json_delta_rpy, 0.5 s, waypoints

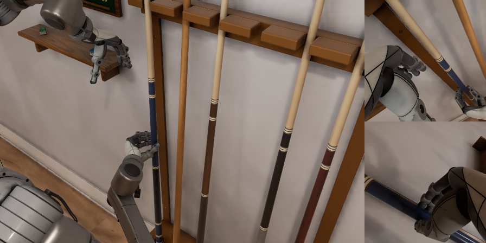R 618 -48 820, 98 -10 -16, 9 100 -4, 17, tips 16 33 134, 25 67 136, 8 66 139, -12 66 132. L 520 -3 1133, 0 0 -100, -100 0 0, 104, tips 9 10 133, 25 -112 135, 6 -113 135, -11 -113 131. Camera -60 -709 1625, 63 49 -60, 61 -79 -1

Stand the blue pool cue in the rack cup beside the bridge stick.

{"right": {"position": {"x": 15.3, "y": -0.1, "z": -1.5}, "rotation": {"roll": 0.1, "pitch": 0.1, "yaw": 0.1}, "grip": 0.02, "thumb": {"thumb_x": 4.9, "thumb_y": 25.1, "thumb_z": -9.0}, "index": {"index_x": -1.1, "index_y": -12.1, "index_z": -3.7}, "middle": {"middle_x": -0.5, "middle_y": -6.5, "middle_z": -2.3}, "ring": {"ring_x": 0.2, "ring_y": -5.0, "ring_z": -2.0}}, "left": {"position": {"x": 0.1, "y": -0.1, "z": 0.0}}}
